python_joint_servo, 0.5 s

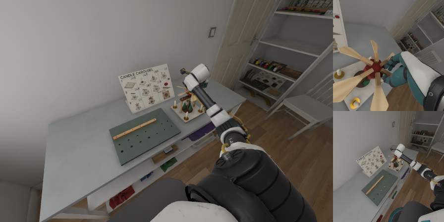R joints 23 49 91 13 -91 57, 467 -606 220, 4 -6 -100, 44 -90 7, 21, tips 15 29 124, 24 65 126, 7 65 125, -10 40 65, -22 40 58. Torso joints 361. Base. Head -36 45. Camera 71 -54 683, 56 -41 -72, -59 -81 1
arm.servo_j([0.399, 0.863, 1.582, 0.232, -1.580, 1.003])
arm.gripper.move(0.021)
arm.move_thumb(0.015, 0.029, 0.124)
arm.move_index(0.024, 0.065, 0.126)
arm.move_middle(0.007, 0.065, 0.125)
arm.move_ring(-0.010, 0.040, 0.065)
arm.move_little(-0.022, 0.040, 0.058)
torso.move(0.361)
base.move(0.000, 0.000, 0.000)
head.move(-0.626, 0.779)

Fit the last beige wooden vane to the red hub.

arm.servo_j([0.422, 0.908, 1.656, 0.277, -1.668, 1.010])
arm.move_middle(0.007, 0.066, 0.125)
arm.move_ring(-0.010, 0.040, 0.066)
arm.move_little(-0.022, 0.039, 0.059)
